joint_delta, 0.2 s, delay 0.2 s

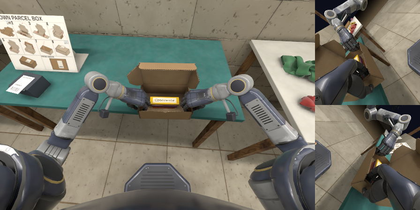R joints 70 54 -85 107 83 -75 -60, 408 -158 840, 17 2 -98, 2 100 3, 16, tips 16 33 123, 21 63 125, 4 65 125, -12 67 122, -28 69 109. L joints 51 39 -71 106 69 -85 -56, 413 85 841, 17 -4 -98, 3 100 -4, 23, tips 15 -28 124, 21 -66 125, 4 -66 125, -13 -67 122, -28 -69 109. Torso joints 521. Base. Head 0 58. Camera 102 0 1367, 53 0 -85, 0 -100 0

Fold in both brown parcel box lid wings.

R505491491494493504489506t499497501i500501501m500498501r500497500l501497500 L506489491495492506489501t500498501i500502500m500501500r500503500l500503500 E499500
